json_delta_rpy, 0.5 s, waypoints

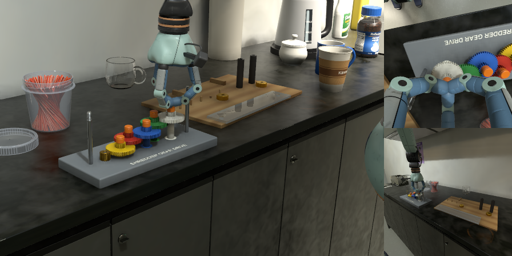R 342 327 85, 1 2 -100, 58 81 2, 0, tips 0 -6 130, 6 3 131, -5 3 130. Base. Camera -505 1048 447, 69 -64 -34, -67 -74 3

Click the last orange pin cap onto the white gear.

{"arm": {"position": {"x": 0.3, "y": -1.4, "z": 0.4}, "rotation": {"roll": -0.6, "pitch": 0.5, "yaw": 0.0}, "grip": 0.13, "thumb": {"thumb_x": 0.0, "thumb_y": 17.1, "thumb_z": -12.5}, "index": {"index_x": -24.3, "index_y": -13.1, "index_z": -22.4}, "middle": {"middle_x": 23.2, "middle_y": -13.3, "middle_z": -22.4}}, "base": {"forward": 0.1, "left": 0.1, "turn_left": 0.0}}
